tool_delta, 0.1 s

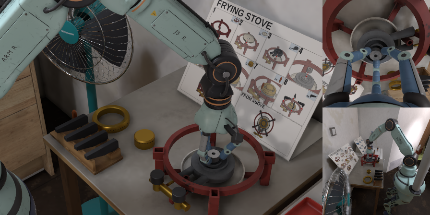R 116 818 890, -1 100 0, -100 -1 9, 28, tips 0 -22 147, 19 11 147, -18 11 147. Base. Camera 909, 0 61 79, 100 1 0

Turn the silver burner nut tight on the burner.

R500500500500500500483t500503499i495497499m505497499
